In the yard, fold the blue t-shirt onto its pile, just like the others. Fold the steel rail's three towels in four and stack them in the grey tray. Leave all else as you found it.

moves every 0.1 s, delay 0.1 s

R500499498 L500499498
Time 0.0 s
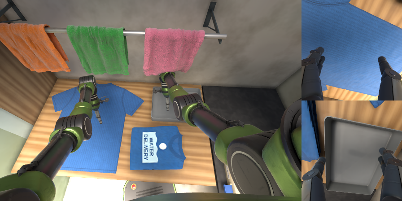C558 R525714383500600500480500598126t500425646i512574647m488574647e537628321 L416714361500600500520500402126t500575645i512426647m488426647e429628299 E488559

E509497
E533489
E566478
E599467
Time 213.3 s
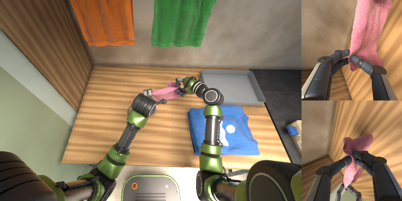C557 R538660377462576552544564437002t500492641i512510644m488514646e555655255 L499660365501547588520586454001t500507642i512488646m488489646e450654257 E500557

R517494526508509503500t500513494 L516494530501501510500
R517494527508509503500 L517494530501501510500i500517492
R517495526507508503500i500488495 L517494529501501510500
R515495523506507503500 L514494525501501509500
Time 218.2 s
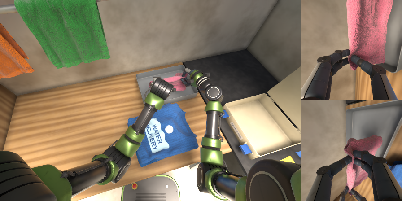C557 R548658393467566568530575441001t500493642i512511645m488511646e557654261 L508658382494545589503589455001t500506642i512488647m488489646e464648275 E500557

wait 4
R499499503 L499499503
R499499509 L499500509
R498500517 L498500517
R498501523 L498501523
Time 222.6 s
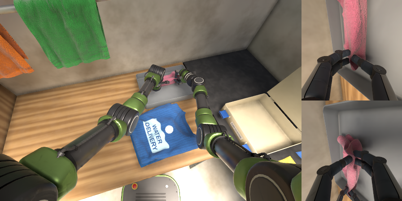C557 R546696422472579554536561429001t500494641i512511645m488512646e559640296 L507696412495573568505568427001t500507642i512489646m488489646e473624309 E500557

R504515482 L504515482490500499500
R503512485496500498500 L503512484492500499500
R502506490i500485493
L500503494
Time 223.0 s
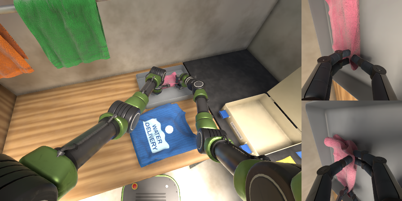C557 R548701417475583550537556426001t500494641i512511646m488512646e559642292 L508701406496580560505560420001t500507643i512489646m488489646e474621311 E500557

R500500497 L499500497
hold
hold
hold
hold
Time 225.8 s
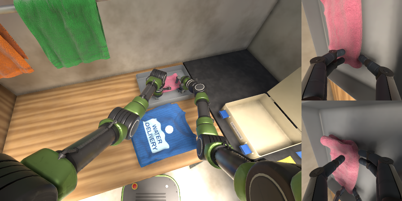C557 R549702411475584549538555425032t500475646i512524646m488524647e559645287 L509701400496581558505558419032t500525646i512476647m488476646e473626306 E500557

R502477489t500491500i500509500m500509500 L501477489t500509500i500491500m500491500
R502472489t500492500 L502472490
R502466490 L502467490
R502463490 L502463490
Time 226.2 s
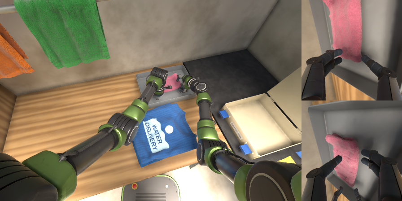C557 R550694408475584549538555425047t500467646i512532647m488532647e559647283 L510694398496581558505558419048t500533646i512468647m488468646e472630303 E500557

R502462490 L502462489
R501465490 L502465490
R501474493 L501475493
R500486495
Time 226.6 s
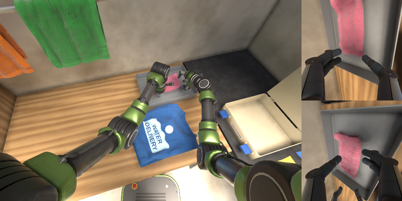C557 R551683406475584549538555425049t500466646i512533647m488533647e559648279 L511683395496581558505558419050t500534646i512467647m488467646e472633300 E500557

L499495498
hold
hold
hold
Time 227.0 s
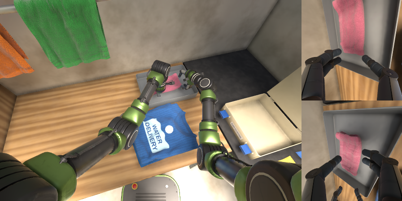C557 R551681405475584549538555425049t500466646i512533647m488533647e559649279 L511681394496581558505558419050t500534646i512467647m488467646e472633299 E500557

hold
hold
R499498499
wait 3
R500496497502500496500 L498496499502501499500
R501492495503499492500 L497492499504501498500
R502487493506497486500 L495489500506501497500
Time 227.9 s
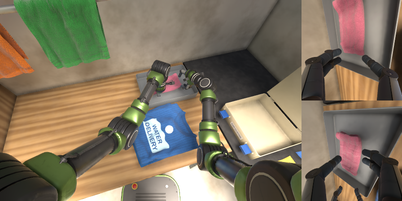C557 R551681405476584549538555425049t500466646i512533647m488533647e559649278 L511681394496581558505559419050t500534646i512467647m488467646e472633299 E500557

R503483491507495482500 L493486500509502496500
R504483491508495479500 L492486501510502496500
R504484491509494478500 L492488501511502495500
R504485492509494478500 L492490502511502495500
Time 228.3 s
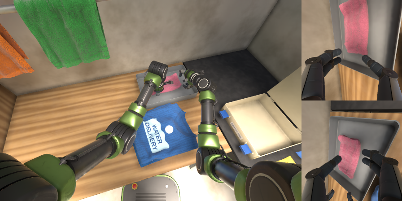C557 R552676403488583554550552431049t500466646i512533647m488533647e557650275 L509677395500576565506565424050t500534646i512467647m488467646e469637296 E500557

R504487492509494477500 L492491503511502495500
R504488493509494477500 L492492502512502496500
R504488493509495477500 L492492502512502496500
R503488492509494478500 L491492500512503496500
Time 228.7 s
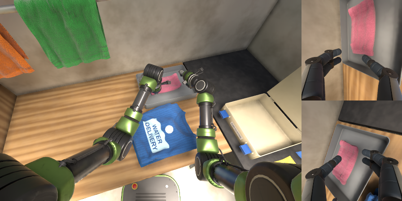C557 R554672401505578562567543439049t500466646i512533647m488533647e556651271 L507674396506568573508573432050t500534646i512467647m488467646e465641291 E500557

R502486492509494478500 L491492500511503496500
R502487492509494477500 L491492499511502497500
R501486492509494477500 L491492498512502497500
R501486492509494477500 L491492497512502497500
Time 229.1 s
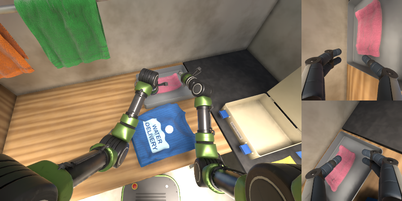C557 R556668399519569570580530448049t500466646i512533647m488533647e555653266 L505671397511557581510581442050t500534646i512467647m488467646e462645285 E500557

R500486491509494478500 L490491497512502497500
R499485491509494478500 L490491496512502497500
R498485491509494477500 L489491496512502498500
R497484491509494477500 L489491495512502498500
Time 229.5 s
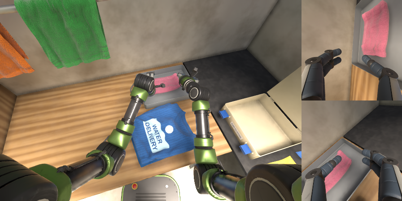C557 R557663397530555578589513456049t500466646i512533647m488533647e554654261 L502669396514546588512587452050t500534646i512467647m488467646e458648279 E500557

R497485490508494477500 L489490494512502498500
R496484490509493477500 L489490493512502498500
R495484489508493477500 L489489492512502498500
R493484489509493478500 L489489491512502498500
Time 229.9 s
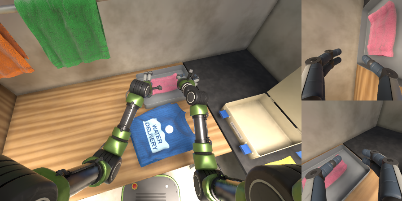C557 R556658394537539584592493462049t500466646i512533647m488533647e554654256 L499665395518534592513592464050t500534646i512467647m488467646e455651272 E500557

R493484489509494478500 L489489490512502498500
R491485488509494478500 L489489490512501499500
R491484487509494477500 L489488489512501499500
R490485486508494477500 L489488488512501499500
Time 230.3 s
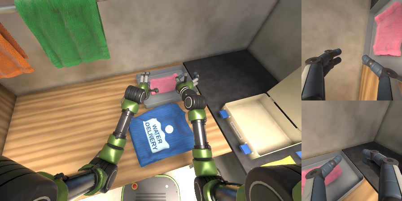C557 R554653391538521590591474468049t500466646i512533647m488533647e554655251 L495662393520521596514596476050t500534646i512467647m488467646e451653265 E500557

R489484486509493477500 L488487487512501499500
R488485486509493478500 L488487486513501499500
R487485486509493478500 L488487486513501500500
R486486485509494477500 L488486485513501500500
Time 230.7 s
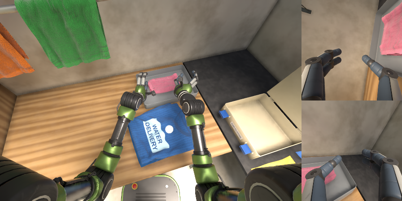C557 R550648387534503594584454471049t500466646i512533647m488533647e554655245 L492658389521508597515598488050t500534646i512467647m488467646e448654258 E500557

R485486484509494477500 L488485484512501500500
R484487483508494477500 L488485483512501500500
R484487483508494478500 L488485483512501500500
R483487482509494477500 L488484482512501500500
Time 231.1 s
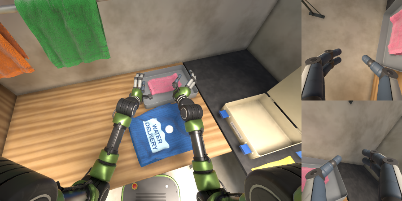C557 R545643383526486595572437471049t500466646i512533647m488533647e555655240 L488653385523495597515599502050t500534646i512467647m488467646e445655250 E500557

R483488482509494477500 L488484481513500500500
R482489481509494477500 L489483480513500501500
R482490480509494478500 L489483479513500501500
R481490480509494478500 L489482479512500501500
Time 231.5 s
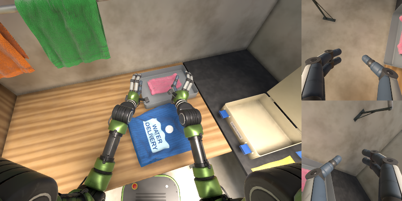C557 R540639377515472595556423469049t500466646i512533647m488533647e556655235 L484648379523482596515598515050t500534646i512467647m488467646e442655242 E500557

R481491479509494477500 L488482478512500501500
R481491479509494477500 L488482477512500501500
R480493479509494477500 L488481477513500501500
R480494478509494478500 L489481476513500501500
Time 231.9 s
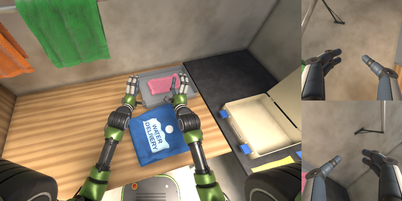C557 R533636371500462592537414464049t500466646i512533647m488533647e557654229 L481642373524470592514595528050t500534646i512467647m488467646e440654235 E500557

R480495478509494478500 L489481476512499501500
R483496481508495481500 L491483479511499501500
R487497484506496485500 L493486482508499501500
R491498490504498490500 L495491488506500500500
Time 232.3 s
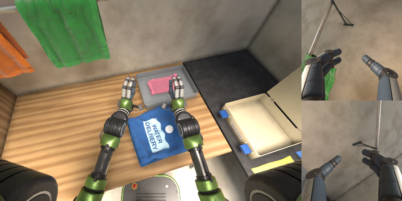C557 R527634365484455588518411458049t500466646i512533647m488533647e559653225 L477636366524458588513591540050t500534646i512467647m488467646e438653227 E500557

R496498494502499495500 L497495494503500500500
hold
R500500499
L500500499
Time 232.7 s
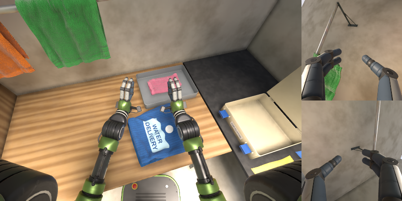C557 R524633362478454586511411455049t500466646i512533647m488533647e560652223 L476633363524454586512589544050t500534646i512467647m488467646e438652225 E500557

hold
hold
hold
R501500499 L502500500
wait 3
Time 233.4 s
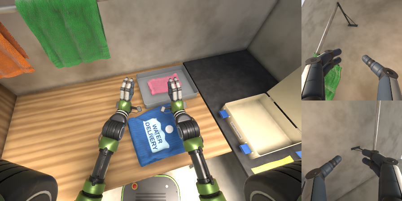C557 R525634362478454586511411455049t500466646i512533647m488533647e560652223 L476634363524454586512589544050t500534646i512467647m488467646e437652225 E500557

hold
B500501501
B499508510
B497520526
B495534544
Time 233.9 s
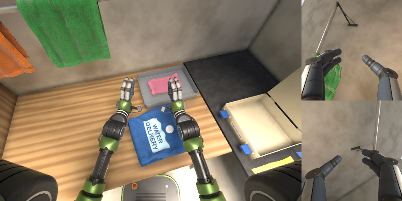C557 R524634362478454586512411455049t500466646i512533647m488533647e558652223 L476634363524454586512589544050t500534646i512467647m488467646e436652225 E500557

B493545556
L492500498 B492549562
B492548560
B494540552
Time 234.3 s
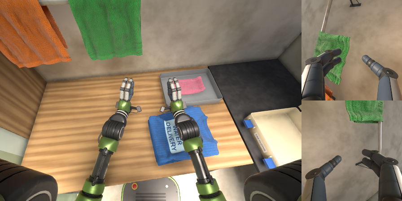C557 R524634362478454586511411455049t500466646i512533647m488533647e560652223 L476634363523454586512589544050t500534646i512467647m488467646e437652224 E500557

B496529538
B498514520
hold
hold
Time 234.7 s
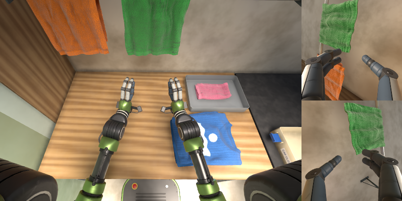C557 R526634362478454586511411455049t500466646i512533647m488533647e562652223 L478634363524454585513589544050t500534646i512467647m488467646e440652225 E500557

hold
hold
hold
hold
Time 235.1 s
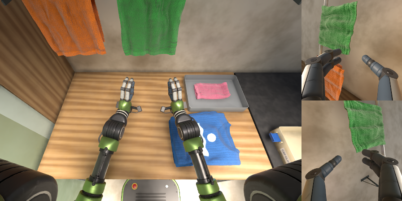C557 R524634362478454586512411455049t500466646i512533647m488533647e558652223 L476634363524454586512589544050t500534646i512467647m488467646e436652225 E500557

hold
hold
hold
hold
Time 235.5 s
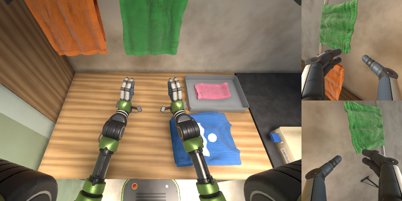C557 R525634362478454586511411455049t500466646i512533647m488533647e560652223 L476634363524454586512589544050t500534646i512467647m488467646e438652225 E500557

hold
hold
R500497503501500500500 L499497503501500500500
R502494508503501501500 L498495509503499499500
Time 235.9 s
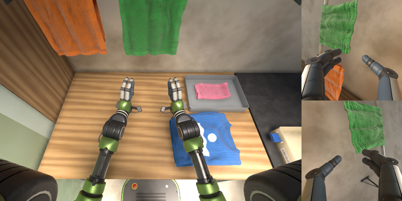C557 R525634362478454586511411455049t500466646i512533647m488533647e560652223 L476634363524454586512589544050t500534646i512467647m488467646e437652225 E500557

R504489515505501501500 L497491516505499499500
R505486521507502502500 L496488522507498498500
R505483524509502502500 L495486526509498498500
R504483525510502502500 L495486527510498498500
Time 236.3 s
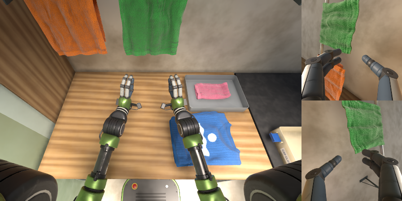C557 R526631366480450584512414451049t500466646i512533647m488533647e558653227 L475631367522450584513587548050t500534646i512467647m488467646e439653229 E500557

R504482525511502502500 L495485527511498497500
R503482525511503502500 L496484526511498497500
R502481523511502502500 L498482525511498497500
R500480522510502502500 L500481523510498498500
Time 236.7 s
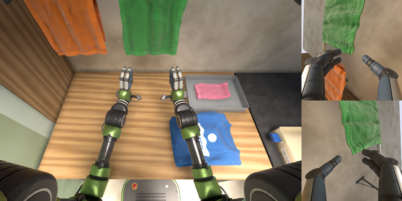C557 R527626374483440578512420441049t500466646i512533647m488533647e556655236 L474627376519440578514580558050t500534646i512467647m488467646e442655239 E500557

R498479521509501502500 L502480522509499498500
R496478521508501502500 L504478521508499498500
R495477521 L505477521
R495477521503500501500 L506477520
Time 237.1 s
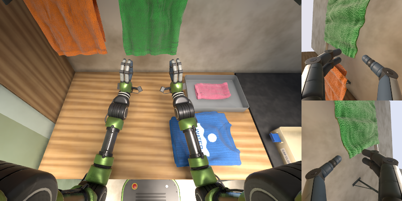C557 R527619382485432572513427433049t500466646i512533647m488533647e554655246 L474620384516431571515573567050t500534646i512467647m488467646e444655248 E500557

R496480518 L505480517
R497484513 L504484513
R498490507 L502490508
hold
